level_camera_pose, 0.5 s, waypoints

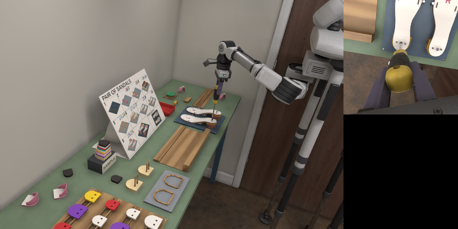R 298 541 1316, 0 100 1, -1 -1 100, 31. Base. Camera 761, 5 47 88, 99 -11 0
R574635579500600501499499600031 B500500500

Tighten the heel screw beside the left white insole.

R574636579500600501540499591022
